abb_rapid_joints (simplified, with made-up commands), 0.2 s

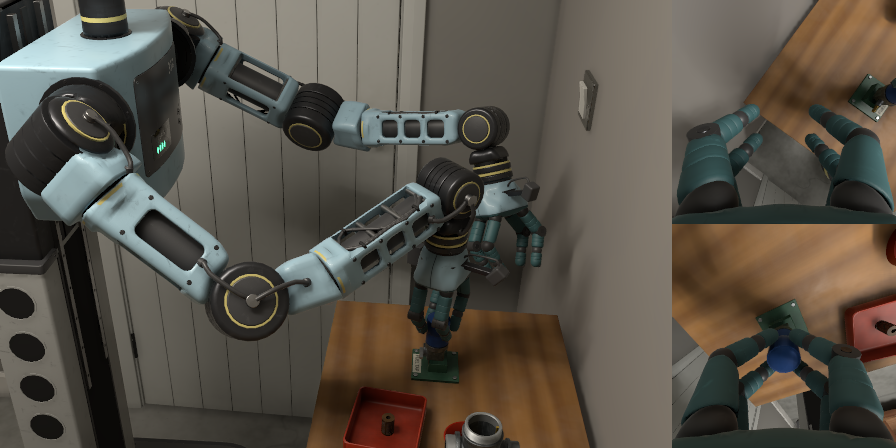R joints 46 12 -38 80 37 -110 154, 529 -115 79, 0 0 -100, -46 -89 0, 10, tips 19 -13 130, 19 13 130, -19 13 130, -19 -14 130. L joints 58 1 -34 50 44 -78 58, 650 23 103, 24 -39 -89, -84 -54 1, 51, tips 19 33 131, 19 -33 131, -19 -33 131, -19 33 131. Torso joints 664. Base. Camera 441 -991 720, -6 88 -48, 100 7 0
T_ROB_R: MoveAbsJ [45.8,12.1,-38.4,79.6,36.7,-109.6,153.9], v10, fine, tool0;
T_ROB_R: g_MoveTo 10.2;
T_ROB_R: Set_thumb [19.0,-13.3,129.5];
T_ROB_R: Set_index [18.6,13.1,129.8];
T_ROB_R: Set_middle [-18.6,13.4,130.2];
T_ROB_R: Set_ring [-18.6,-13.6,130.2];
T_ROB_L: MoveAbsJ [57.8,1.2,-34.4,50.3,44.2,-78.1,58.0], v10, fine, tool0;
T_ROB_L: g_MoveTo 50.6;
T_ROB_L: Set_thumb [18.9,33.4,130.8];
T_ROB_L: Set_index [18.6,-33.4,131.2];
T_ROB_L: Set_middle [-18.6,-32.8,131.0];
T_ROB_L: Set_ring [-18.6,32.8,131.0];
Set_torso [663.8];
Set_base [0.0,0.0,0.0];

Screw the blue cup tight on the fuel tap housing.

T_ROB_R: MoveAbsJ [46.3,12.7,-39.3,79.5,37.7,-109.3,148.9], v20, fine, tool0;
T_ROB_R: g_MoveTo 15.7;
T_ROB_R: Set_thumb [19.0,-17.3,129.5];
T_ROB_R: Set_index [18.6,17.1,129.8];
T_ROB_R: Set_middle [-18.6,17.4,130.2];
T_ROB_R: Set_ring [-18.6,-17.6,130.2];
T_ROB_L: g_MoveTo 50.2;
T_ROB_L: Set_thumb [18.9,33.8,130.8];
T_ROB_L: Set_index [18.6,-33.3,131.3];
T_ROB_L: Set_middle [-18.6,-33.2,131.0];
T_ROB_L: Set_ring [-18.6,33.2,131.0];
Set_base [-0.1,0.1,0.0];
